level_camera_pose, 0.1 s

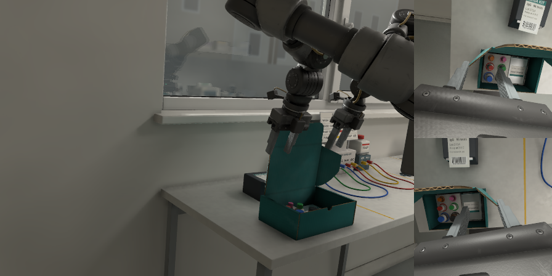R 431 211 1178, -21 94 25, 75 0 66, 55. L 221 211 1035, -16 94 29, 89 1 46, 55. Base. Camera 1248, 1 18 98, 100 -7 0
R608553545479594525575500566055 L555553509484594529589501546055 B500500500

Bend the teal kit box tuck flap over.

R606552544478595523572500570049 L554553509487596527587498549060
